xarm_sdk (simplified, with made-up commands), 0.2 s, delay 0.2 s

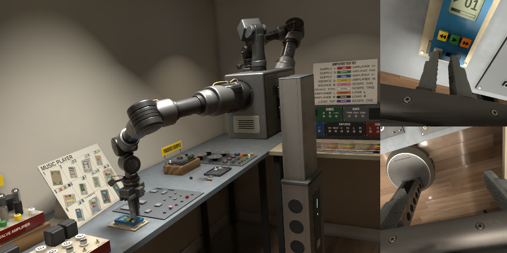R 305 -465 436, 0 0 -100, 0 -100 0, 110. L 385 528 49, 0 0 -100, 11 -99 0, 16. Base. Camera -643 1603 623, 55 -82 -16, -83 -55 -9
right.set_servo_cartesian([305.0, -464.7, 436.3, 180.0, 0.0, 0.0])
right.set_gripper_position(850)
left.set_servo_cartesian([385.3, 527.5, 49.5, -179.9, -0.1, 6.5])
left.set_gripper_position(125)
base.move(0.0, 0.0, 0.0)

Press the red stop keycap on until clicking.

right.set_servo_cartesian([305.2, -465.1, 435.9, 180.0, 0.0, 0.0])
left.set_servo_cartesian([379.7, 426.2, 51.7, -179.8, -0.1, 32.0])
left.set_gripper_position(164)
base.move(0.2, 0.0, 0.0)
